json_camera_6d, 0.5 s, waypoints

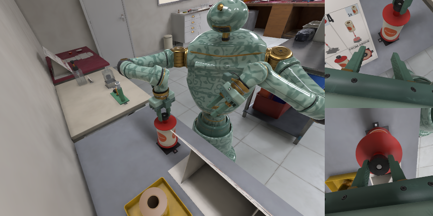R 9 39 719, 11 77 63, 78 -45 43, 39. L 210 8 634, -63 64 43, 3 -53 84, 56. Base. Camera 1457, -10 -77 -63
{"right": {"position": [0.009, 0.039, 0.719], "rotation": [-0.613, -0.443, 0.654, 0.783, -0.454, 0.426], "gripper": 0.039}, "left": {"position": [0.210, 0.008, 0.634], "rotation": [-0.774, -0.547, -0.318, 0.030, -0.534, 0.845], "gripper": 0.056}, "base": [0.000, 0.000, 0.000]}

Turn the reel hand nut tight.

{"right": {"position": [0.009, 0.040, 0.718], "rotation": [-0.451, -0.522, 0.724, 0.886, -0.361, 0.292], "gripper": 0.000}, "left": {"position": [0.210, 0.008, 0.633], "rotation": [-0.774, -0.547, -0.318, 0.030, -0.534, 0.845], "gripper": 0.056}, "base": [0.000, 0.000, 0.001]}
